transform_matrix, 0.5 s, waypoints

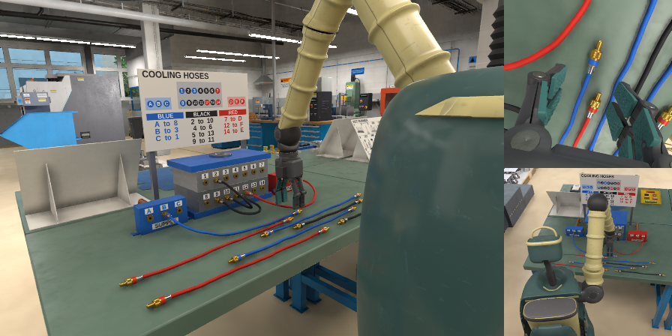R 567 -412 61, -1 -3 -100, -98 20 0, 64. Base. Camera 73 458 391, 59 -78 -21, -80 -59 -3
matrix: -0.196 -0.981 -0.007 0.567 -0.980 0.196 -0.032 -0.412 0.033 0.001 -0.999 0.061; gripper: 0.064
base: 0.000 0.000 0.000

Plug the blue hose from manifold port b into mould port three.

matrix: -0.205 -0.979 -0.008 0.575 -0.978 0.205 -0.032 -0.412 0.033 0.001 -0.999 0.018; gripper: 0.026
